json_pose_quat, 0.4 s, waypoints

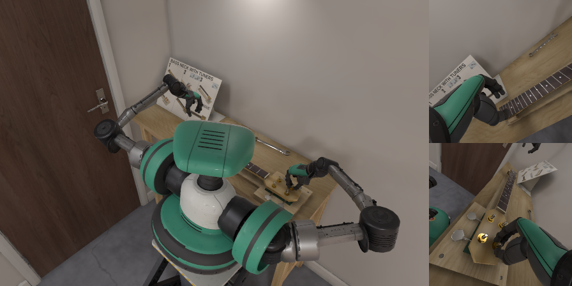R 472 -81 922, 0 0 -100, 9 100 0, 9, tips 13 33 124, 24 57 126, 6 56 126, -10 42 57, -22 41 51. L 418 464 1080, -1 0 -100, -100 1 1, 33, tips 15 -23 124, 23 -71 125, 6 -71 125, -10 -40 66, -21 -39 60. Base. Camera -370 -400 1890, 56 51 -65, 68 -73 0
{"right": {"position": [0.472, -0.081, 0.922], "rotation": [0.001, 0.046, 0.999, 0.002], "gripper": 0.009, "thumb": [0.013, 0.033, 0.124], "index": [0.024, 0.057, 0.126], "middle": [0.006, 0.056, 0.126], "ring": [-0.010, 0.042, 0.057], "little": [-0.022, 0.041, 0.051]}, "left": {"position": [0.418, 0.464, 1.080], "rotation": [0.003, 0.704, -0.710, -0.004], "gripper": 0.033, "thumb": [0.015, -0.023, 0.124], "index": [0.023, -0.071, 0.125], "middle": [0.006, -0.071, 0.125], "ring": [-0.010, -0.040, 0.066], "little": [-0.021, -0.039, 0.060]}, "base": [0.000, 0.000, 0.000]}

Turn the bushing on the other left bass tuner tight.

{"right": {"position": [0.468, -0.082, 0.921], "rotation": [0.002, 0.331, 0.944, 0.004], "gripper": 0.000, "thumb": [0.019, 0.047, 0.120], "index": [0.022, 0.049, 0.123], "middle": [0.006, 0.048, 0.122], "ring": [-0.010, 0.043, 0.056], "little": [-0.021, 0.041, 0.052]}, "left": {"position": [0.417, 0.463, 1.080], "thumb": [0.015, -0.022, 0.124], "index": [0.024, -0.071, 0.125]}}
